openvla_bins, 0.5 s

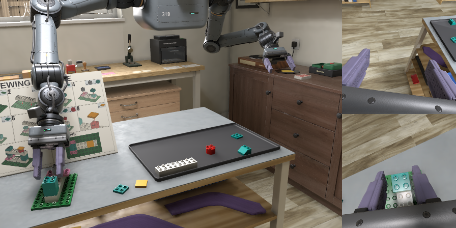R -312 149 793, 13 90 -42, -99 8 -14, 44. L 497 -205 1401, 11 76 -64, -99 10 -5, 94. Base. Camera 471, -3 -95 -32

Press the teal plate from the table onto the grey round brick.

161 97 126 134 156 139 119 128 128 128 128 128 128 255 128 128 128
